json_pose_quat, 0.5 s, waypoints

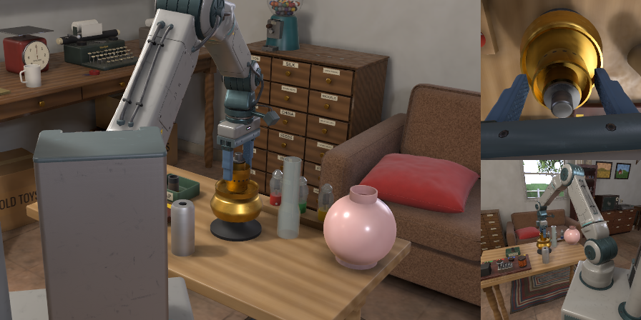R 504 -298 934, 1 1 -100, -71 70 0, 72. Base. Camera -781 -8 1460, 91 -21 -36, -21 -98 3
{"arm": {"position": [0.504, -0.298, 0.934], "rotation": [0.004, -0.387, 0.922, 0.002], "gripper": 0.072}, "base": [0.000, 0.000, 0.000]}

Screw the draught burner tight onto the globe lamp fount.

{"arm": {"position": [0.505, -0.297, 0.934], "rotation": [0.007, -0.825, 0.565, 0.000]}}
